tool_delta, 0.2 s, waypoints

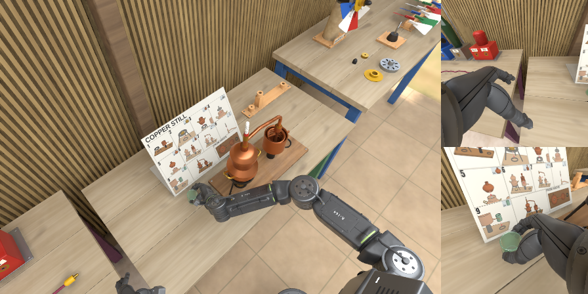R -116 1052 496, -66 74 8, 12 0 99, 38, tips 13 14 104, 20 64 105, 5 65 105, -8 34 52, -17 33 47. L -222 856 136, 15 85 51, 96 0 -29, 81, tips 12 10 103, 20 -88 105, 5 -89 105, -8 -34 56, -18 -33 50. Base. Camera 1099, 0 82 57, 100 0 0

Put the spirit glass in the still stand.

R500500500500500500485t501514498i499493499m500493498r500500498l500500498 L500500500500500500499t500501500i500500500m500499500r500500499l500500500 B500500500
